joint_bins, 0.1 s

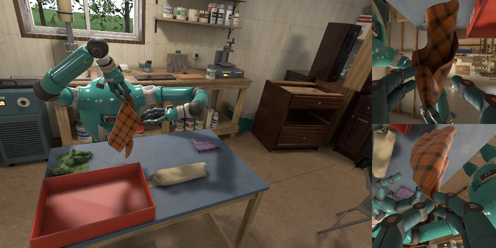R joints 141 43 -50 68 126 -110 -139, 451 17 354, -24 40 -88, -81 -59 -5, 0, tips 0 -7 144, 12 6 146, -12 6 145. L joints 118 84 -75 93 -6 72 9, 486 111 251, -28 -92 -26, 96 -29 0, 53, tips 0 36 145, 12 -35 147, -12 -35 147. Torso joints 322. Base. Camera 1330 -113 689, -79 40 -46, 40 91 11

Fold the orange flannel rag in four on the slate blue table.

128 128 128 128 128 128 128 0 128 128 128 128 128 128 128 128 128 128 128 128 126 128 130 128 122 128 128 128 128 128 128 128 128 128 128 128 128 128
